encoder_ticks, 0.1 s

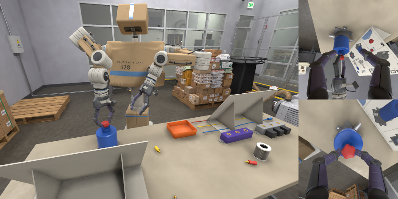R joints 111 -7 -135 70 -50 34 -158, 460 -99 180, 0 -1 -100, 86 -52 0, 29, tips 0 -23 145, 0 23 146. L joints 86 25 -87 123 -69 -28 44, 387 49 220, 39 -42 -82, 74 68 0, 62, tips 0 40 146, 0 -39 147. Torso joints 621. Base. Camera 1030 152 540, -93 -5 -37, -5 100 0
3305,1971,507,2841,1479,2436,249,29,0,-23,145,0,23,146,3031,2328,1064,3446,1260,1727,2550,62,0,40,146,0,-39,147,621,0,0,2048

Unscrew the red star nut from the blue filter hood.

3307,1971,507,2840,1478,2438,248,32,0,-26,145,0,26,146,3031,2328,1064,3446,1261,1727,2550,63,0,40,146,0,-39,147,622,0,0,2048
